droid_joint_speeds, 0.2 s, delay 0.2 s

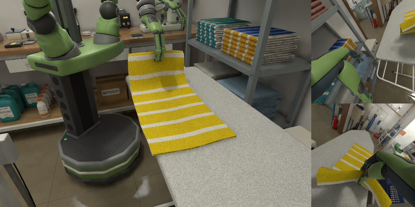R joints 4 35 28 110 -86 68 118, 635 -179 1009, 3 -3 -100, 70 -71 5, 5, tips 15 34 146, 23 54 144, 6 54 143. L joints -73 13 -67 133 -58 12 58, 515 198 1054, 0 0 -100, -100 0 0, 118, tips 15 27 141, 23 -110 144, 6 -110 144. Torso joints 493. Camera 996 -828 1236, -43 75 -51, 87 48 -3

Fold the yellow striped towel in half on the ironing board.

[0.12, 0.09, -0.08, -0.26, -0.40, -0.02, -0.09, 1.00, 0.000, 0.000, 0.000, 0.000, 0.000, 0.000, 0.000, 0.000, 0.000, 0.00, 0.01, 0.00, 0.00, 0.00, -0.02, 0.01, 0.00, 0.000, 0.000, 0.000, 0.000, 0.000, 0.000, 0.000, 0.000, 0.000, 0.003]
